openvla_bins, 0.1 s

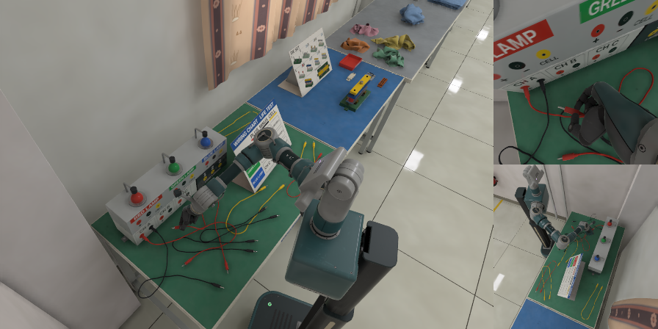R -276 267 1312, -42 90 13, -23 -25 94, 0, tips 18 35 106, 19 56 108, 7 45 63, -10 43 56, -22 42 51. Base. Camera 1249, 5 -65 -76

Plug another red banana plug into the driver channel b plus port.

125 128 130 127 138 139 0 128 128 128 128 128 128 128 128 128 128 128 128 128 128 128 128 128 128
